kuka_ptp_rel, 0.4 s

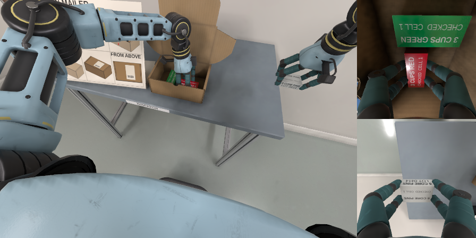R joints 130 50 -125 98 -74 75 132, 532 -259 965, 21 0 -98, 2 100 0, 57, tips 19 -35 131, 19 38 131, -19 37 131, -19 -36 131. L joints 103 27 -112 80 -67 67 45, 542 84 854, 0 -21 -98, 100 -2 0, 33, tips 19 24 131, 19 -25 131, -19 -25 131, -19 24 130. Torso joints 601. Base. Head 14 60. Camera 119 16 1284, 48 12 -87, 25 -97 0

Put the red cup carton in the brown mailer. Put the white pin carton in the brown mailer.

R: PTP_REL {A1 -0.27, A2 -0.32, A3 0.04, A4 -0.52, A5 0.13, A6 -0.04, A7 -0.22}
R: GRIP(42.2)
L: PTP_REL {A1 -0.28, A2 -0.22, A3 0.06, A4 -0.60, A5 0.09, A6 0.09, A7 -0.35}
L: GRIP(17.6)
